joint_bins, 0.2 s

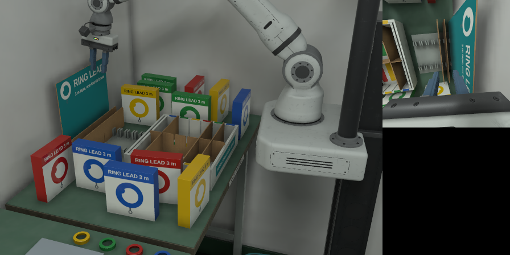R joints 1 39 76 -1 57 -84, 722 -11 285, 13 -1 -99, 98 -12 13, 30. Torso joints 579. Base. Camera 98 1380 772, 19 -88 -43, -98 -22 1

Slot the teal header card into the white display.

128 132 117 127 134 128 69 128 128 128 128
